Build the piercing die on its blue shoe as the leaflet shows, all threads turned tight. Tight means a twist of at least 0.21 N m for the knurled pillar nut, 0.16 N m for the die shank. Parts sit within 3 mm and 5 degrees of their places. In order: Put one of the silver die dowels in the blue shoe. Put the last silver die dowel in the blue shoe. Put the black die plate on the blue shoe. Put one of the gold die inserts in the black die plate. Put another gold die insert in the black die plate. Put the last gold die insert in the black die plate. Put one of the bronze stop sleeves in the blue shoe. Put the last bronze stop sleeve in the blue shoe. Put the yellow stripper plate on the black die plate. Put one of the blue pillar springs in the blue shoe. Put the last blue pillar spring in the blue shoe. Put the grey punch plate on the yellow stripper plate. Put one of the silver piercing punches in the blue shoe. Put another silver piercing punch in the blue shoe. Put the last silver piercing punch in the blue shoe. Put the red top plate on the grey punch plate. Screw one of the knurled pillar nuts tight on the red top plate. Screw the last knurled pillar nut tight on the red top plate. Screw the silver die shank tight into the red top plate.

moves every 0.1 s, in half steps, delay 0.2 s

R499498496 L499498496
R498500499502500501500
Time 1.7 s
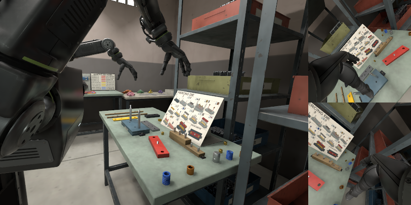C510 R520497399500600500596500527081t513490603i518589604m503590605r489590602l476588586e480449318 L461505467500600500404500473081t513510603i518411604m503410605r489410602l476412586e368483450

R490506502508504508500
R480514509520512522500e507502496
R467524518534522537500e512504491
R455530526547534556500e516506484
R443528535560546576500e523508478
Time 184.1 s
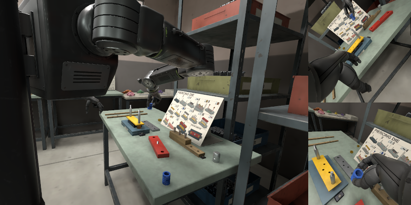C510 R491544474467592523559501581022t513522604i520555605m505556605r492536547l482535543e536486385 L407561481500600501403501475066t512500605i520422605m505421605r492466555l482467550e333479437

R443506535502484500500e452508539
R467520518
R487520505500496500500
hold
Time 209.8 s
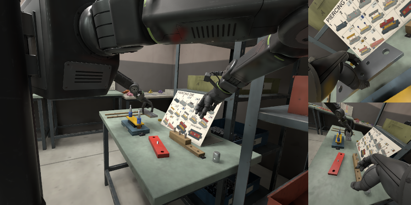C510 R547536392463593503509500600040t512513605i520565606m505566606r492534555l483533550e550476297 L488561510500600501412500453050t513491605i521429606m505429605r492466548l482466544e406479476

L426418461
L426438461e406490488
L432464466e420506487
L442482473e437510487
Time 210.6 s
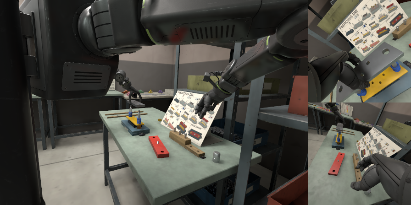C510 R547536392463593503509500600040t512513605i520565606m505566606r492534555l483533550e550476297 L469547502500600500411500454050t513491605i521429606m505429605r492466548l482466544e381473474

hold
L499492496
hold
hold
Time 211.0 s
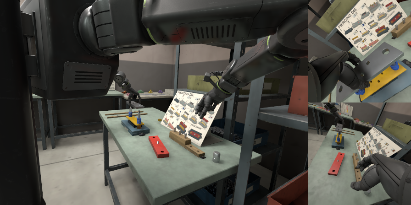C510 R547536392463593503509500600040t512513605i520565606m505566606r492534555l483533550e550476297 L468549502500600500411500454050t513491605i521429606m505429605r492466548l482466544e380474474

L501498498
L501506498499500502500
L501512498
L499518496
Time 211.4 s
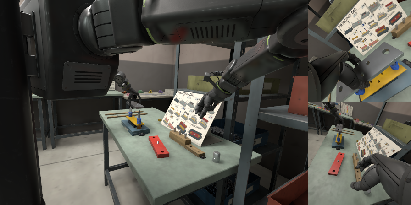C510 R547536392463593503509500600040t512513605i520565606m505566606r492534555l483533550e550476297 L469550502500600500411500454050t513491605i521429606m505429605r492466548l482466544e381474474

L499518496
L499520496
L499520496
L499518496
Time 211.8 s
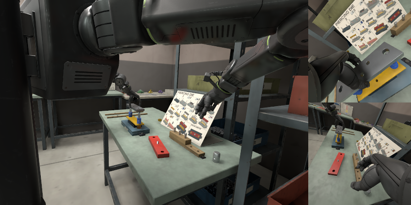C510 R547536392463593503509500600040t512513605i520565606m505566606r492534555l483533550e550476297 L469555502499600499411499454050t513491605i521429606m505429605r492466548l482466544e383476475

L499518496
L497518497
L497520497
L498520499
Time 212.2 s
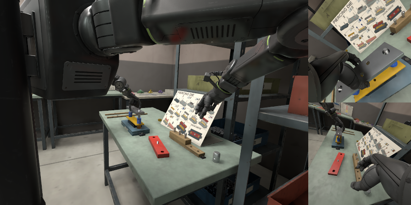C510 R547536392463593503509500600040t512513605i520565606m505566606r492534555l483533550e550476297 L469559501499600499411499454050t513492605i520429605m505429605r492466548l482466544e384478475

L498518499
L497516497
L498512499
L498512499
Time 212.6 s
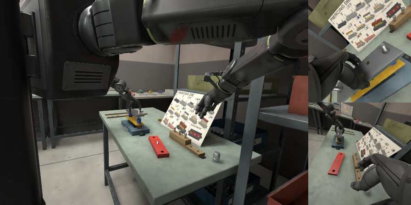C510 R547536392463593503509500600040t512513605i520565606m505566606r492534555l483533550e550476297 L469563501499600499411499454050t513492605i521429605m505429605r492466548l482466544e385481475

hold
hold
hold
L500492498
hold
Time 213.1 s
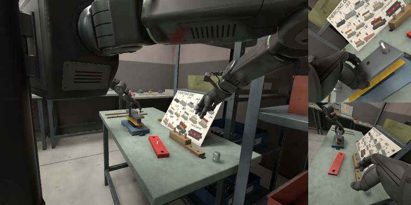C510 R547536392463593503509500600040t512513605i520565606m505566606r492534555l483533550e550476297 L469565502499600499411499454050t513492605i521429605m505429605r492466548l482466544e386482475

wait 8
Lt501463489r500499499l500499499
hold
L499498496t501470493i498515498m500515496
Lt500488499i499506500m500506499l500500501
Lt501500500i500499500m500499500r500501501
Lt501501500
L498498499t501501500i501498500m500498500l500501500
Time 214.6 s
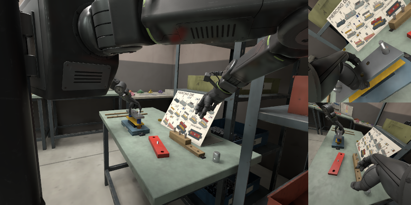C510 R547536392463593503509500600040t512513605i520565606m505566606r492534555l483533550e550476297 L469565502499600499411499454051t512493605i520429606m505429605r492465547l482465543e386482475

Lt500501500i500498500m500498500
Lt500504500i500495500m500495500r500500501l500501500
Lt500510499i500490500m500490500r500501502l501501503
Lt500507500i500493500m500493500r500500505
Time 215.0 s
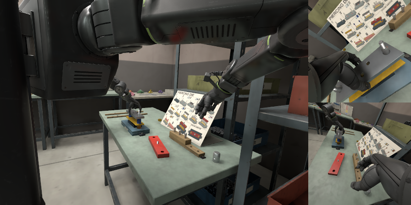C510 R547536392463593503509500600040t512513605i520565606m505566606r492534555l483533550e550476297 L469565502499600499411499454057t513496605i521426606m505426605r492466548l481466543e386482475

Lt500504500i499497500m500497500r500500504
Lt500499500i499501500m500501500r500501503l500500504
Lr500500502l500500503
hold
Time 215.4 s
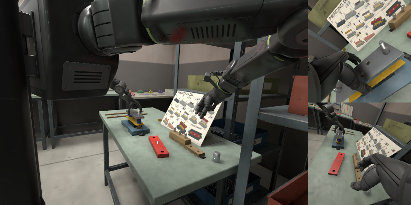C510 R547536392463593503509500600040t512513605i520565606m505566606r492534555l483533550e550476297 L469565502499600499411499454071t513502604i520419606m505419605r492466553l482467547e386482475

Lr500500502l500500501
Ll500500501
L498492499r500500501
L498486499
L498476499
L497470497
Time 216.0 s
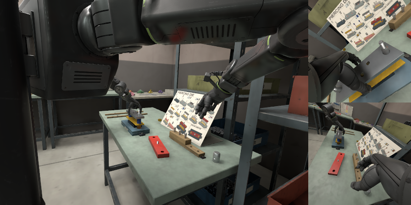C510 R547536392463593503509500600040t512513605i520565606m505566606r492534555l483533550e550476297 L469565502499600499411499454069t513501604i520420606m505420605r492467555l482467550e386481475

L497470497
L500474498
L500484498
hold
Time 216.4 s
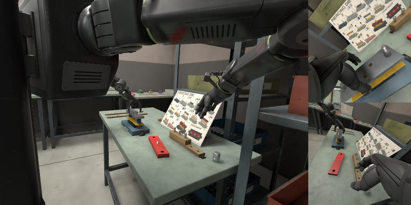C510 R547536392463593503509500600040t512513605i520565606m505566606r492534555l483533550e550476297 L469560501499600499411499454069t513501604i520420606m505420605r492467555l482467550e384479475

hold
hold
L504478493t500493500i500504500m500505500
L516460484500502500500t500488500i500509500m500510500
L541448465500504500500t500487500i500511500m500512500
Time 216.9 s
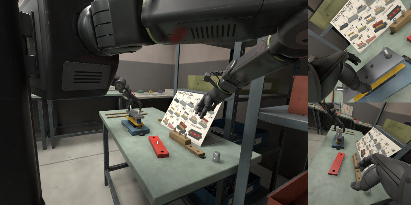C510 R547536392463593503509500600040t512513605i520565606m505566606r492534555l483533550e550476297 L469559501499600499411499454069t513501604i520420606m505420605r492467555l482467550e384479475

L566448444500506500500t500487500i500510500m500512500e543480508
L586458431500506500500t500488500i500510500m500512500e565480511
L598468422500508500500t500490500i500511500m500511500
L601480417500508500500t500498500i500505500m500505500
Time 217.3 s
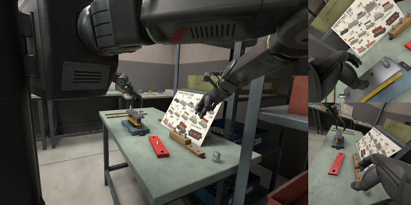C510 R547536392463593503509500600040t512513605i520565606m505566606r492534555l483533550e550476297 L477551495499600499410499456041t513487604i520432606m505434605r492467555l482467550e389476476

L601488417500508498500t500498500i500506500m500504500
L601494417500508498500t500498499i500503499m500502499
L601502417500508498500t501486497i499508498m500508498r500499499l501500499e603510493
L601508417500508498500t499500500i500502500m500501500r500500501l501500500e610514485
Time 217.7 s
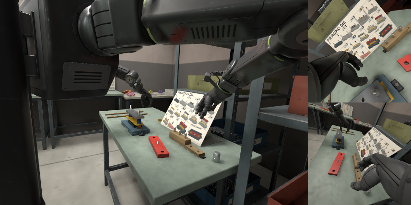C510 R547536392463593503509500600040t512513605i520565606m505566606r492534555l483533550e550476297 L494548481499600499408499460027t513481604i520440606m505442605r492467555l482467550e404476477

L601516417502508500500t500491498i500506499m500505499r500500499l500500499e612516478
L599522418502508500500t499505502i501498501m500497501r500500501l500500501e608528471
L597528418501508498500e604534464
Re501498504 L596534420500508498500m500496501e604536455
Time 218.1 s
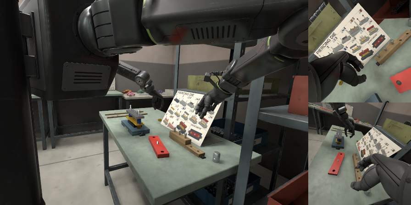C510 R547536392463593503509500600040t512513605i520565606m505566606r492534555l483533550e550477297 L512550467499600500407499464015t513474603i520446605m505446604r492466555l482467549e423479473

L594542421500508498500e602540448
L594544423500508498500e600542440
L594544423501508498500e598542430
L586540431501508498500
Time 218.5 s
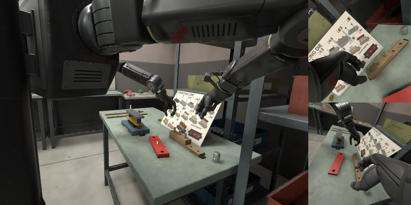C510 R547536392463593503509500600040t512513605i520565606m505566606r492534555l483533550e550477297 L529556453499600500405499469022t512478605i520443605m505443605r492466556l482467550e441485465

L572538441
L548536459500504498500
L525536477
L508526492
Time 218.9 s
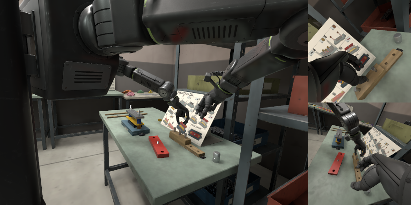C510 R547536392463593503509500600040t512513605i520565606m505566606r492534555l483533550e550477297 L543563442499600500404499473022t512478605i520443605m505443605r492466556l482467550e454491453

hold
hold
hold
hold
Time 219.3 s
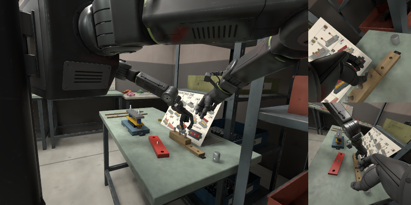C510 R547536392463593503509500600040t512513605i520565606m505566606r492534555l483533550e550477297 L546567440499600500404499473022t512478605i520443605m505443605r492466556l482467550e455494451

L496508501501500498500
L496520501
L496530501e500530490
L496532499e499536488
L498528499e497536486
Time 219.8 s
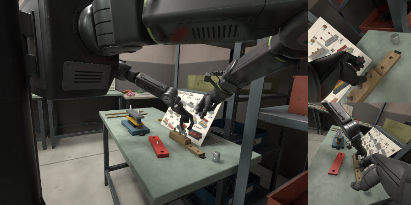C510 R547536392463593503509500600040t512513605i520565606m505566606r492534555l483533550e550477297 L546570440500600500404500473022t512478605i520443605m505443605r492466556l482467550e455496450

L496522501e497530488
L496514499
L496506501
hold
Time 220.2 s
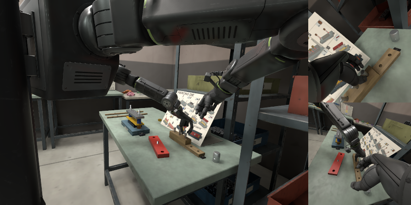C510 R547536392463593503509500600040t512513605i520565606m505566606r492534555l483533550e550477297 L546574440500600500404500473022t512478605i520443605m505443605r492466556l482467550e454501449

hold
hold
Lt500493500i500506500m500505500
hold
Lt500493500i500506500m500505500
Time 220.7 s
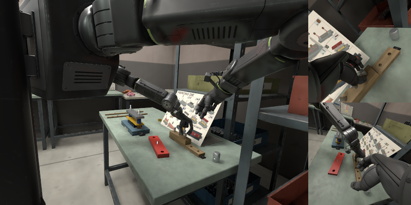C510 R547536392463593503509500600040t512513605i520565606m505566606r492534555l483533550e550477297 L546575440500600500404500473021t512477605i520444606m505443605r492466556l482467550e454502449

Lt500494500i500506500m500505500
Lt500494500i500506500m500505500
Lt500499500i499501500m500505500
Lt501496499i499504499m500501500
